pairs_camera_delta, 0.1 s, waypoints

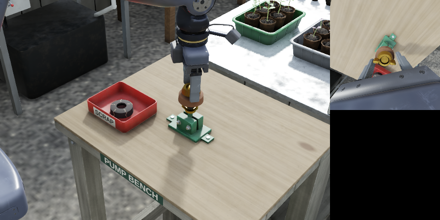R 60 -51 1035, 1 79 62, 16 61 -78, 63. Camera 711, 0 -80 -61

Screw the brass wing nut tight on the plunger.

position x=+0 y=+0 z=+0 rotation rx=-0.1 ry=-12.1 rz=-9.4
